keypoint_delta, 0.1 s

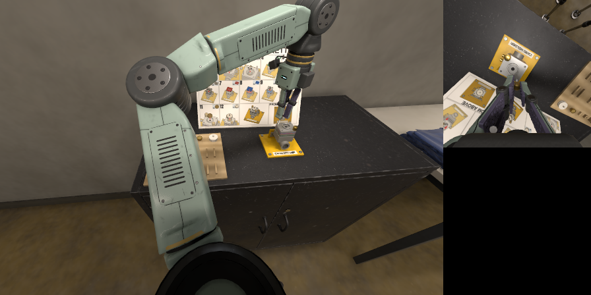R 195 288 449, -1 100 0, -82 -1 -58, 10. Camera 422, 0 71 71, 100 0 0

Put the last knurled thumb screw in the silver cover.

R500506500496499497504499503
